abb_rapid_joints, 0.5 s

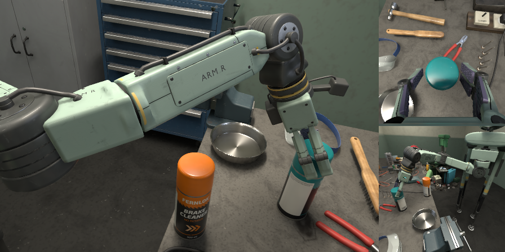R joints 80 102 -79 83 80 -79 -138, 774 -418 162, 41 -31 -86, -60 -80 0, 82. Torso joints 592. Camera 340 -662 522, 43 68 -59, 87 -49 7
MoveAbsJ [80.0,102.0,-79.2,83.0,80.2,-78.8,-137.8], vmax, fine, tool0;
g_MoveTo 81.9;
Set_torso [591.9];

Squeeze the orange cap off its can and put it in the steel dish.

MoveAbsJ [87.4,106.5,-73.4,90.9,86.2,-85.1,-134.9], vmax, fine, tool0;
